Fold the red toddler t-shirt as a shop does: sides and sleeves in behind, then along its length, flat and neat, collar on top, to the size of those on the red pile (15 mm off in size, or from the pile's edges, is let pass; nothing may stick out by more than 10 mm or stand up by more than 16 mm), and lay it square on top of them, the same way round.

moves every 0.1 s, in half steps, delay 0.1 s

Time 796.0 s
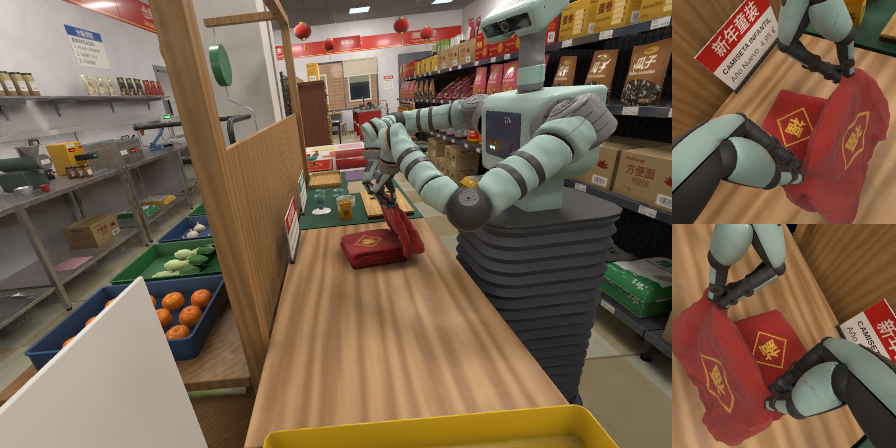C521 R527577505545589507423543453000t512530605i517542605m503542605e557529581 L532577476545589507587458473000t513468606i519458605m502461606e564559406

R473516494 L473516494500500498500
R477516495500500500500 L475514494
R481514496 L479514495e505516515
R484508498500500500500 L484510496500500500500
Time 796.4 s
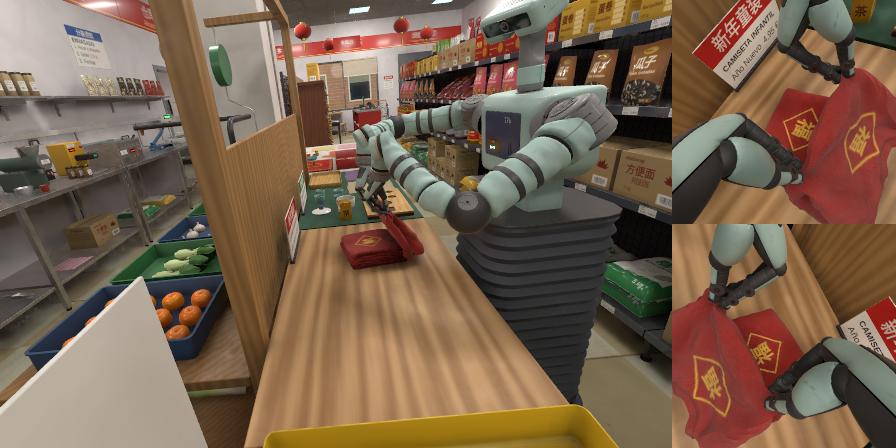C521 R521581504546589507423544453000t512530605i517542605m503542605e555531577 L526581474546588507586457473000t513468606i519458605m502461606e564561408

R488504497 L490504498
R496502499500500500500
L502498498
hold
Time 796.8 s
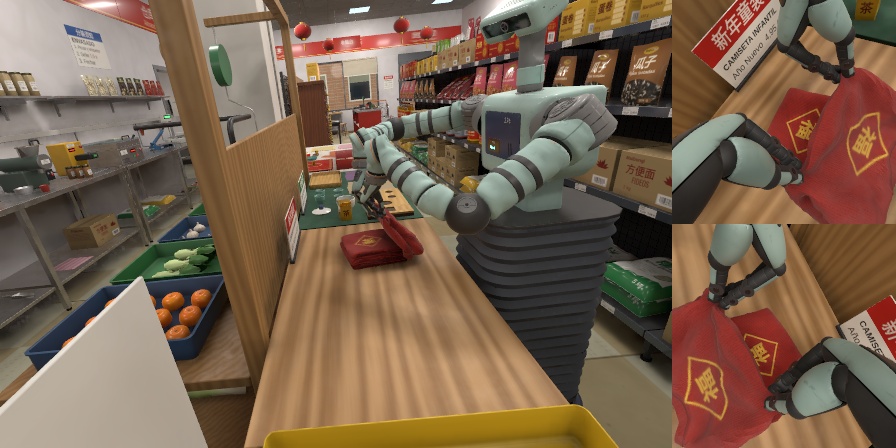C521 R519582504546588507424544453000t512530605i517542605m503542605e555532576 L524582474546588507586457473000t513468606i519458605m502461606e565562409

R502496498
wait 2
L502496500
hold
L502496500
hold
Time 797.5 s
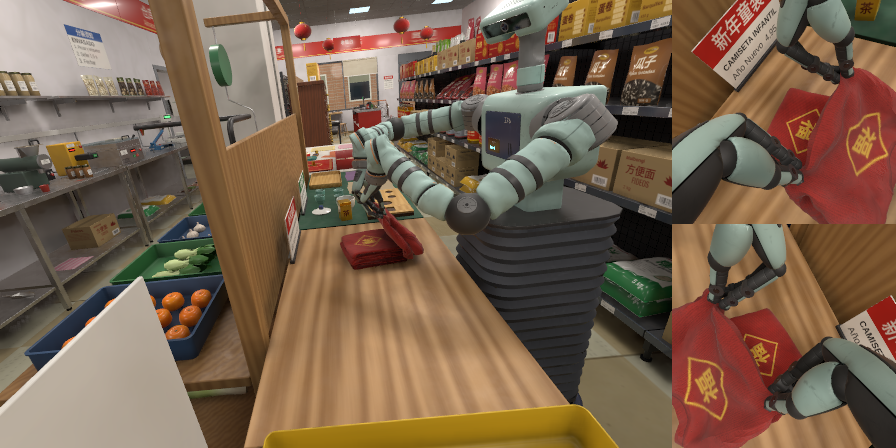C521 R520582503546588507424544453000t512530605i517542605m503542605e554532576 L524582474546588507586457473000t513468606i519458605m502461606e565562409

hold
R498500500 L498500498
R492504498500500498500 L493506496
R488508497 L489510495500500498500
R484512496500500498500 L485512494
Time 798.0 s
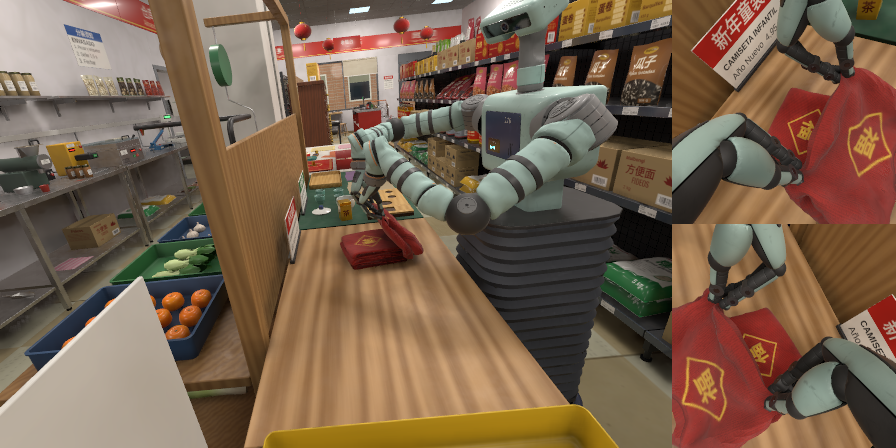C521 R517584503547588508424545453000t512530605i517542605m503542605e554533574 L522584474547588508586456473000t513468606i519458605m502461606e565562410

R481514496 L481514494502500498500
R479516495500500498500 L479516495502500498500
R479516495500500498500 L479518493500500498500
R479516495502500498500 L479518495500500498500
